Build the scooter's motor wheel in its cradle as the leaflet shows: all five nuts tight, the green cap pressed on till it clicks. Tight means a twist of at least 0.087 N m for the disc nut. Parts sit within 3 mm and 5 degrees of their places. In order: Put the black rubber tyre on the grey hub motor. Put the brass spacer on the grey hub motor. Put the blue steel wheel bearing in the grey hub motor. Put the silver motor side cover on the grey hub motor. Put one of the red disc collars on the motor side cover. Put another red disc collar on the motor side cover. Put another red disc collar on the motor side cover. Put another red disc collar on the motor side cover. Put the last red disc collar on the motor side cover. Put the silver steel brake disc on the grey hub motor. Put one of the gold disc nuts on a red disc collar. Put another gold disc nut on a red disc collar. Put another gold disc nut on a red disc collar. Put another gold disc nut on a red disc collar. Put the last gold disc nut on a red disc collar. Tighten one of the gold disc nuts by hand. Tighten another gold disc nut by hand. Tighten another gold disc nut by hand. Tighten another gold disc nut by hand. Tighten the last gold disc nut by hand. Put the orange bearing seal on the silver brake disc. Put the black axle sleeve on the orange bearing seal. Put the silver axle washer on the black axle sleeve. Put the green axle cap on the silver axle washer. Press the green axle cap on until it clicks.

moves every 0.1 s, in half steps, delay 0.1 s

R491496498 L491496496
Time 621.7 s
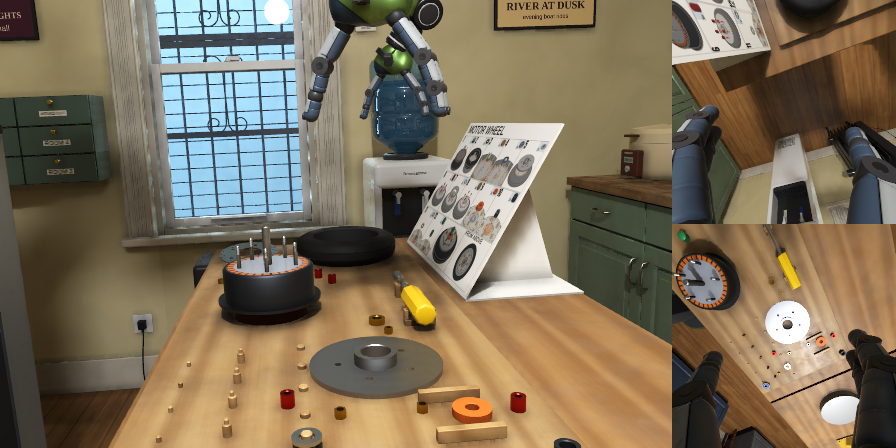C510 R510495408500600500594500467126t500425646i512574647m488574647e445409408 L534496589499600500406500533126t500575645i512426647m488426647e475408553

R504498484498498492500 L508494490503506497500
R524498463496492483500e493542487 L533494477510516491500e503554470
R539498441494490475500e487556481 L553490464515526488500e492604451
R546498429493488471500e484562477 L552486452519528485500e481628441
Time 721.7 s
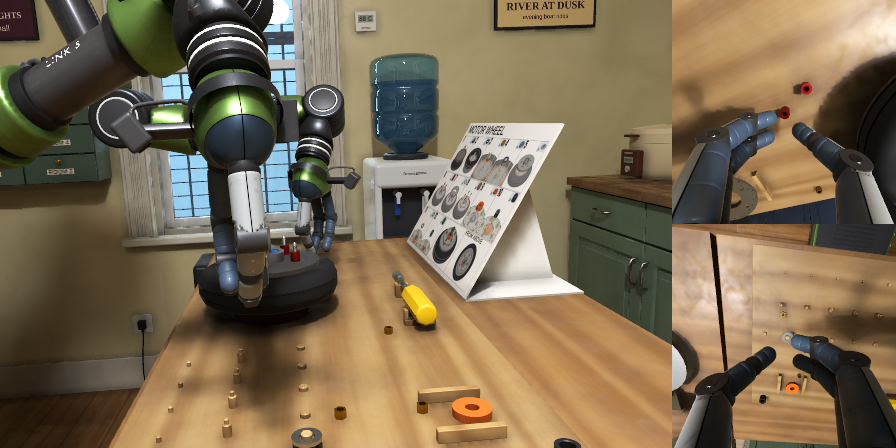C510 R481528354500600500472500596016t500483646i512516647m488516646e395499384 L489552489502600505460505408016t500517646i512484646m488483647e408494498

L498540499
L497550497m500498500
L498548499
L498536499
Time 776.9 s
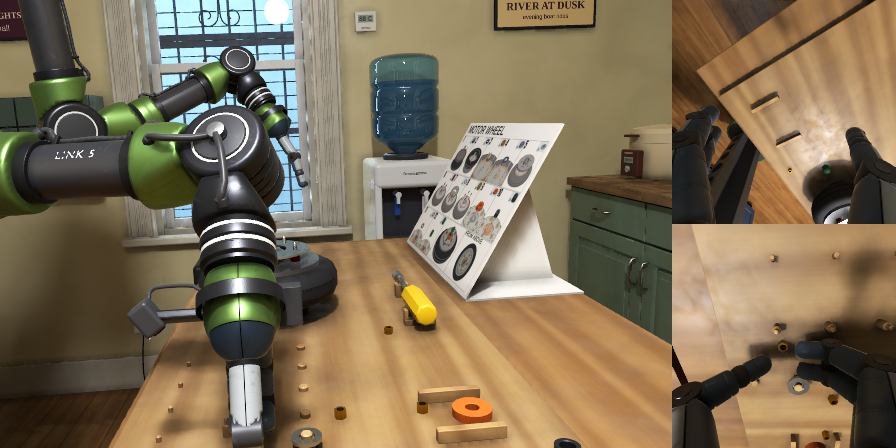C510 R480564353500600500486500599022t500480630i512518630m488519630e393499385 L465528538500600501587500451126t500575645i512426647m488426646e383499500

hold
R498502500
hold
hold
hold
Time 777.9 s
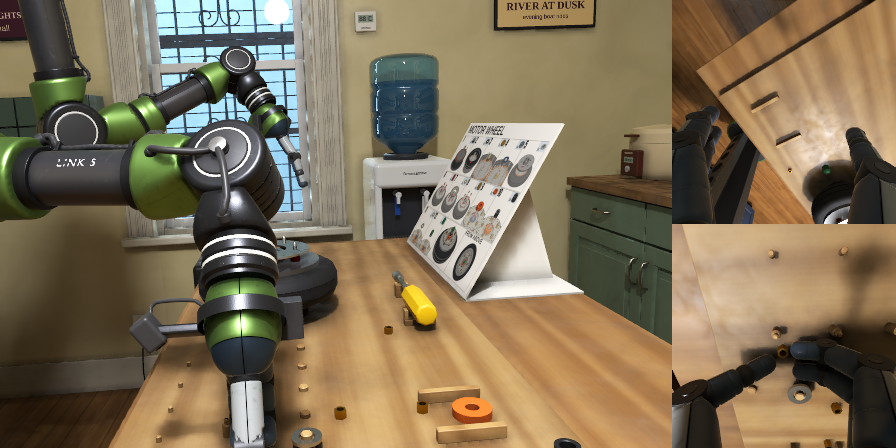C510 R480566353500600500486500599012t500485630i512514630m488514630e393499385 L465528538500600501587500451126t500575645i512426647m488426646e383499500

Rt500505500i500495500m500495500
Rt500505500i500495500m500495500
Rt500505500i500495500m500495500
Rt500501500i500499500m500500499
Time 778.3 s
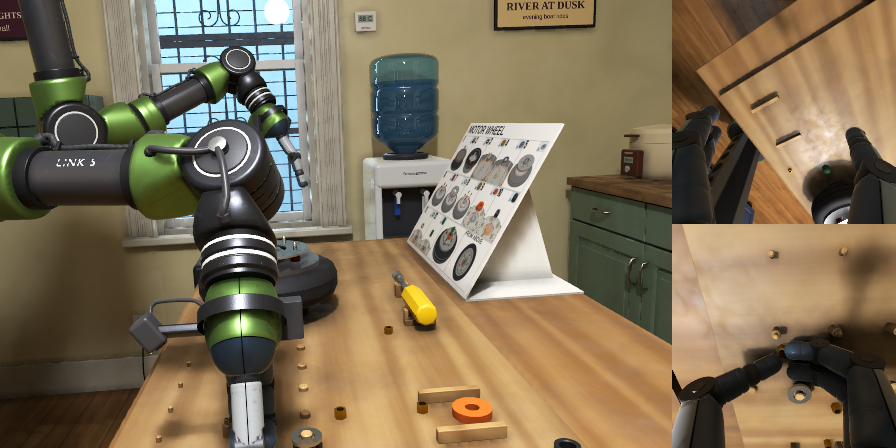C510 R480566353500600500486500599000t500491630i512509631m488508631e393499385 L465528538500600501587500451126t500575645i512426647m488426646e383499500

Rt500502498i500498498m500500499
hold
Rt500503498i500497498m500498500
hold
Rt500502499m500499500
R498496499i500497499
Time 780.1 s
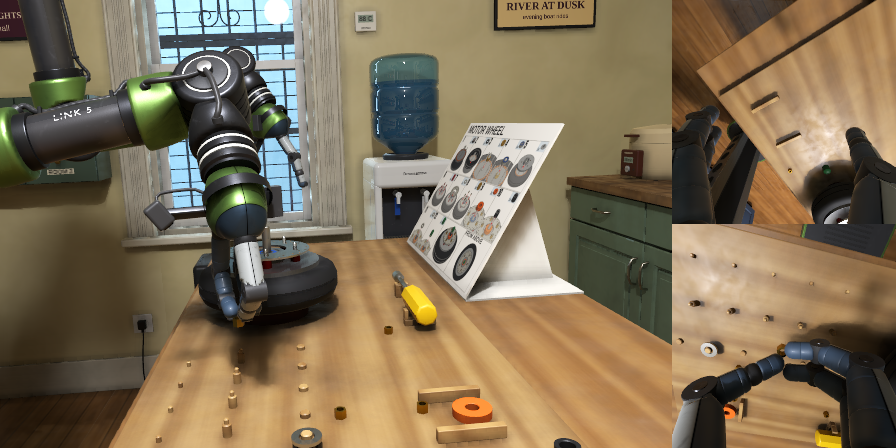C510 R474546391501600499459501591000t500492629i512509631m488506630e383499385 L465528538500600501587500451126t500575645i512426647m488426646e383499500

R474460634502472501500
R473462637502472501500
R473462637502472501500
R473466637502472501500
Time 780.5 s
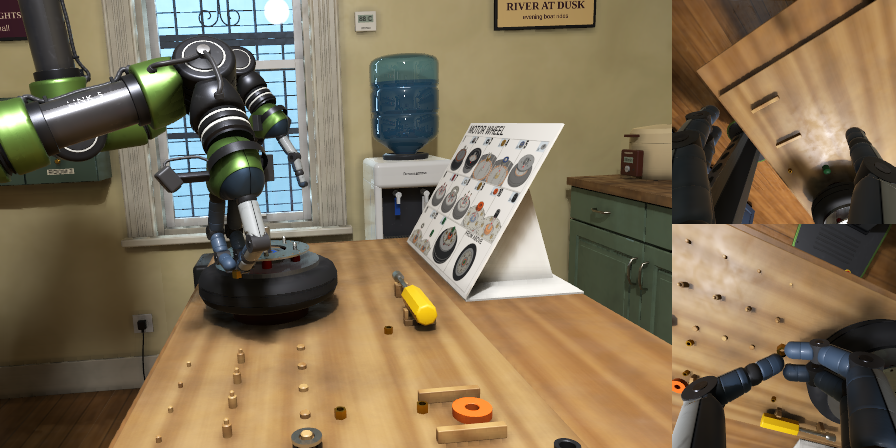C510 R470539412500600499445501583000t500491629i512509631m488506630e386499386 L465528539500600501587500451126t500575645i512426647m488426646e383499500

R475468636502472500500
R474474633502474500500
R476482617502478500500
R481490596500482502500
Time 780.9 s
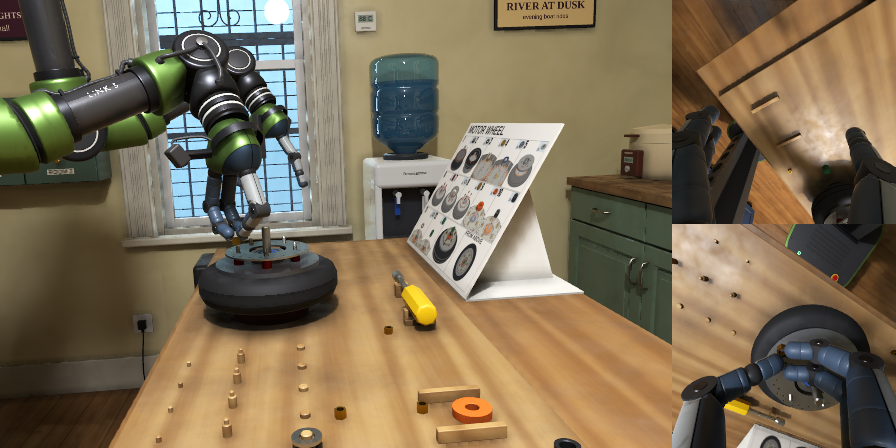C510 R466535434501600499433501574000t500491629i512509631m488506630e392499391 L465528539500600501587500451126t500575645i512426647m488426646e383499500

R486502566500486502500
R491510539t500502500
R494512518502494501500t500501500
hold
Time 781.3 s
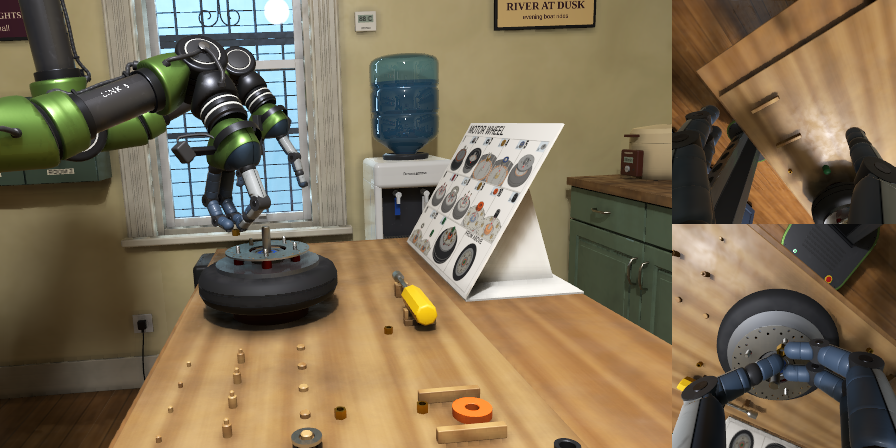C510 R464536443500600499429501570000t500491630i512509631m488506630e394499394 L465528539500600500587500451126t500575645i512426647m488426646e383499500

Rt500502499
Ri500497498
hold
hold
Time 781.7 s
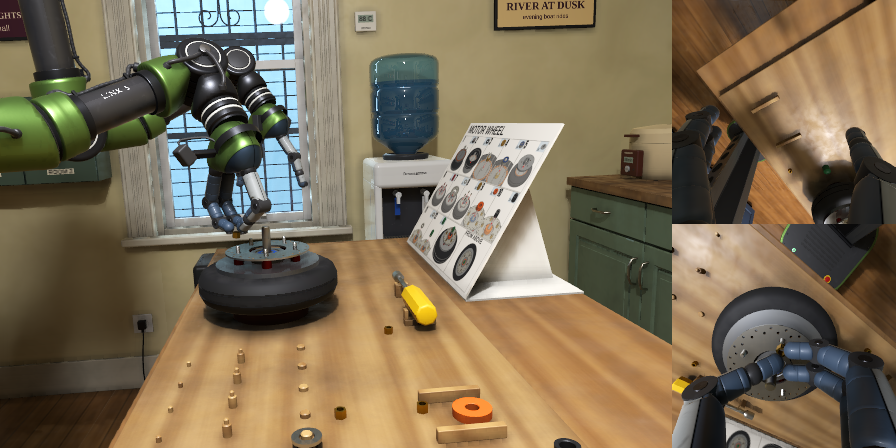C510 R464536443500600500428500569000t500491630i512509631m488506630e394499394 L465528539500600500587500451126t500575645i512426647m488426646e383499500

R498506499
R498512499502502500500
R498516499
R500514498
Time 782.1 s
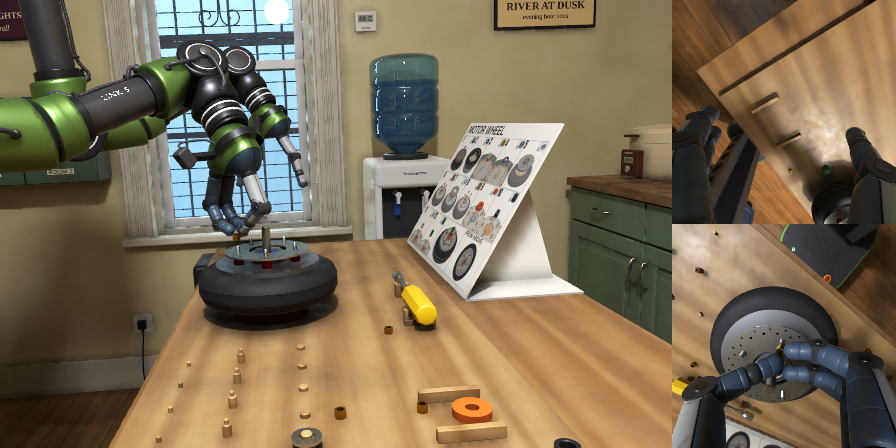C510 R464538443500600500428500570000t500491630i512509631m488506630e394499393 L465528539500600500587500451126t500575645i512426647m488426646e383499500

R500512498
R500510498
hold
hold
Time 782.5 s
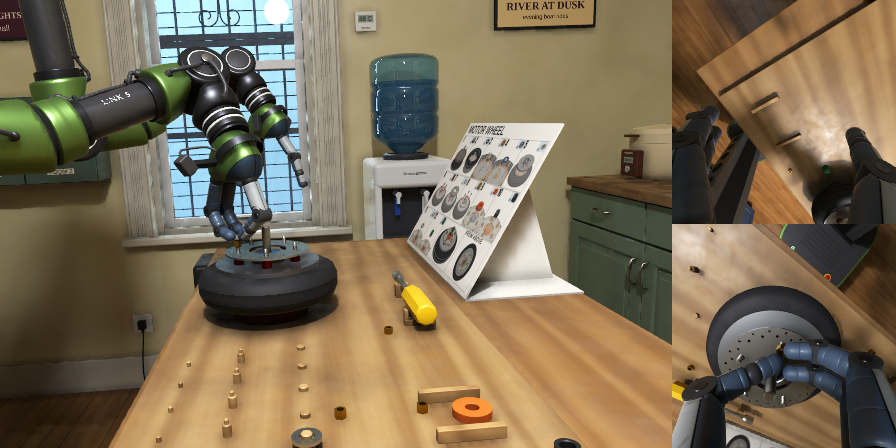C510 R464540443500600501429500570000t500491630i512509631m488506630e394499393 L465528539500600500587500451126t500575645i512426647m488426646e383499500

R498500499
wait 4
R497500497
hold
hold
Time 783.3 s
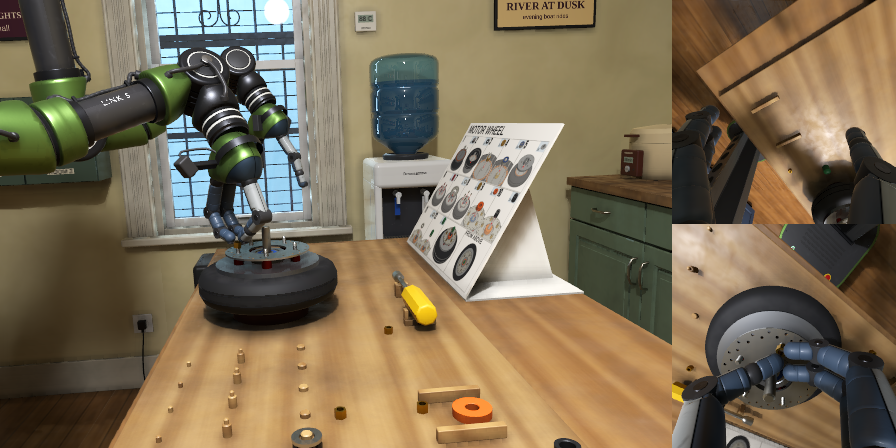C510 R464540443500600501429500570000t500491630i512509631m488506630e393499393 L465528539500600500587500451126t500575645i512426647m488426646e383499500

Rt500503498i500498499
hold
hold
R498500499
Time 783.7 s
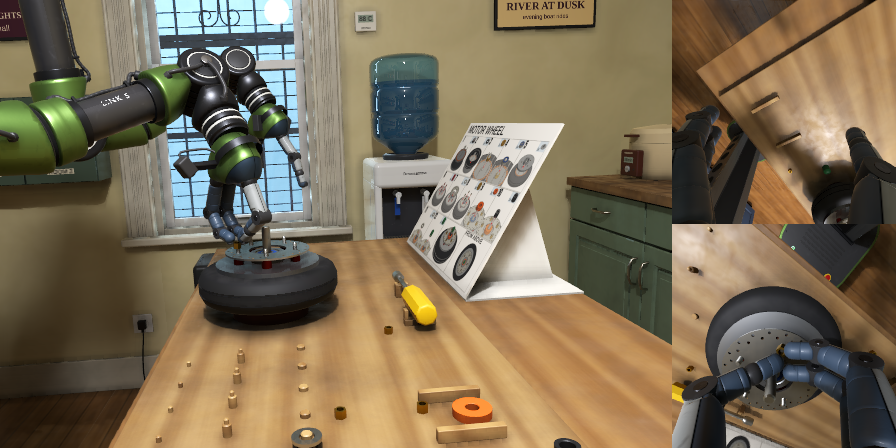C510 R464540443500600501429500570000t500491630i512509631m488506630e393499393 L465528539500600500587500451126t500575645i512426647m488426646e383499500

R500504498
R500506498
R499506496
R497504497
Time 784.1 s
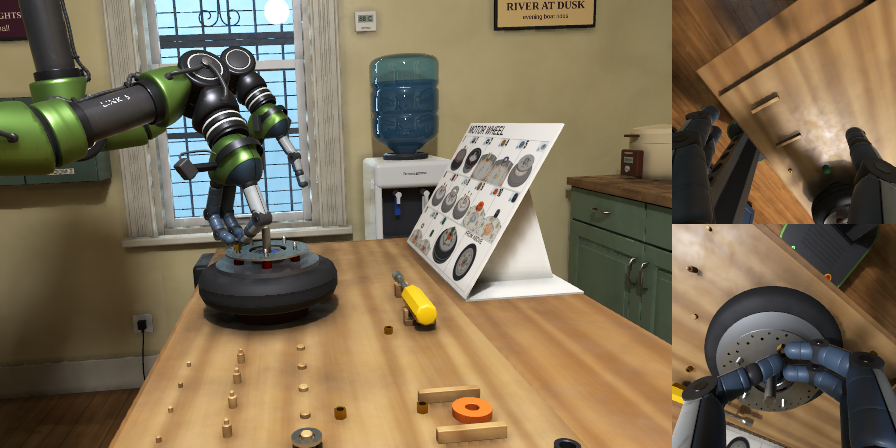C510 R464541443500600501429500570000t500492629i512510631m488506630e393499393 L465528539500600500587500451126t500575645i512426647m488426646e383499500

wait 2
Rt500501500i500498499
Rt500500501i500499500
Rt500498500i500502500m500502500
Rt500497500i500503500m500503500
Rt500495500i500505500m500505500
Rt500492500i500506499m500508500
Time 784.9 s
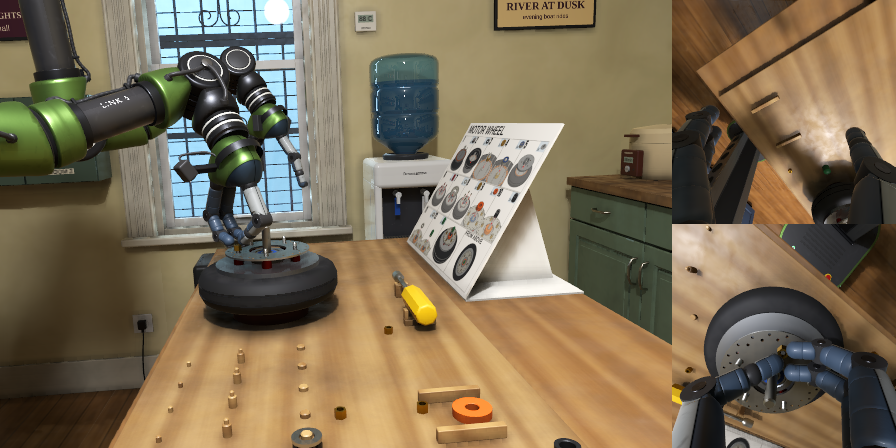C510 R464541443500600501429500570004t500489629i512512631m488508630e393499393 L465528539500600500587500451126t500575645i512426647m488426646e383499500

Rt500493500i500504499
Rt500496500m500505501
hold
hold
R500488498
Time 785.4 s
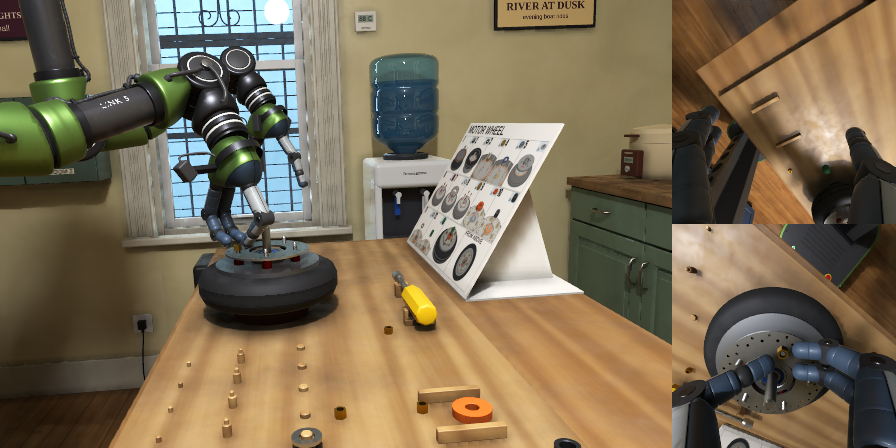C510 R464541443500600501429500570016t500483629i512516630m488515630e393499393 L465528539500600500587500451126t500575645i512426647m488426646e383499500

R500468498
R516448492500502498500
R543438481
R574450467500504500500
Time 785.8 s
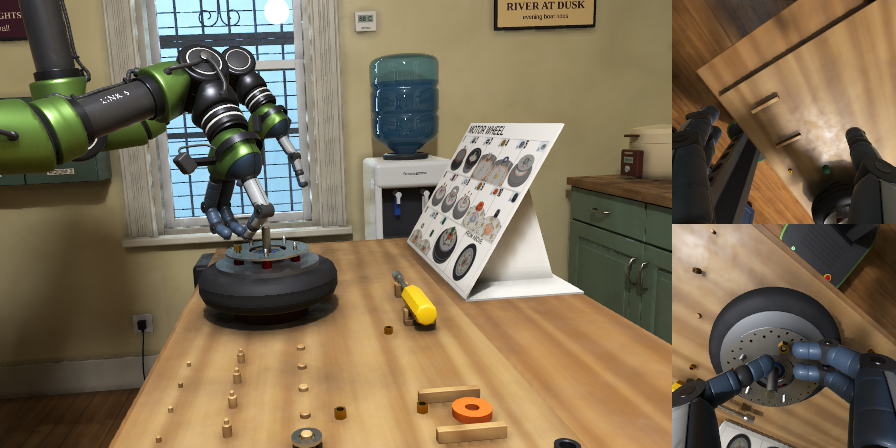C510 R466536442500600500429500570016t500483629i512516630m488515630e395499394 L465528539500600500587500451126t500575645i512426647m488426646e383499500

R598474457500506500500
R613506451
R617528448500506500500
R617544448500506498500
